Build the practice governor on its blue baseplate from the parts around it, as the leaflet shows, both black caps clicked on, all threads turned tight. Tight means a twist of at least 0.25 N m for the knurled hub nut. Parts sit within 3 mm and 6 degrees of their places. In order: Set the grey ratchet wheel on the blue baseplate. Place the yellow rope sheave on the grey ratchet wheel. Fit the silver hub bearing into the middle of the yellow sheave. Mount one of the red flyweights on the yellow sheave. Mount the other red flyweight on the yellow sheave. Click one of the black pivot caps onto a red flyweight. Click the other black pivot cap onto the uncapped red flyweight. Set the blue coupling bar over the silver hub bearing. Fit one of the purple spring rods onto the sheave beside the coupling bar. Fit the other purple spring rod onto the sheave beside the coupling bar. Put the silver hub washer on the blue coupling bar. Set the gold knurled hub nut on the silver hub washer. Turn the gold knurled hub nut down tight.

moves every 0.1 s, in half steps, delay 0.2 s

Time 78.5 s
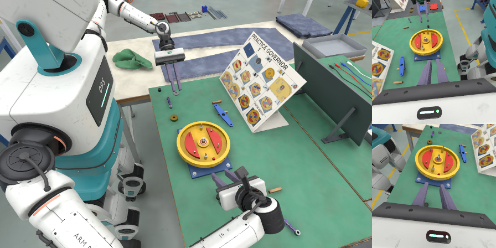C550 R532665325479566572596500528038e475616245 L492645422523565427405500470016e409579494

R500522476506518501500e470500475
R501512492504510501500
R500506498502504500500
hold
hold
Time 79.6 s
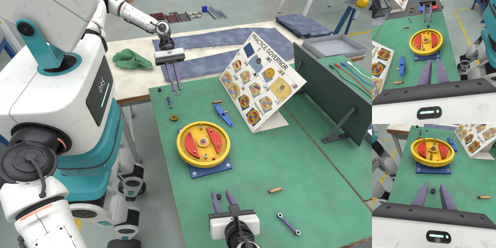C550 R532672317492561579599500511038e468617239 L492645422523565427405500470016e409579494

R498530510
R499524504500500500462
R500516502
R500510500
R500506498
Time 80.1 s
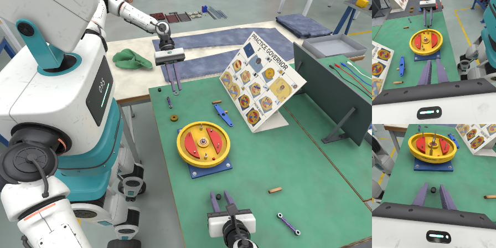C550 R531679319492561579599500510028e468620241 L492645422523565427405500470016e409579494

hold
hold
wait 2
R500490500
R498472502500502500500
R494448511500508500500
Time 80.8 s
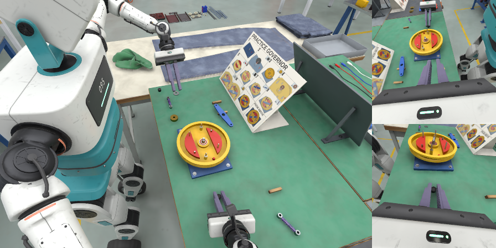C550 R531678319492561579599500510017e468620241 L492645422523565427405500470016e409579494

R488434524500514500500
R479432545500516500500
R467438566502518500500
R459452580502520500500
R456466586502518500500
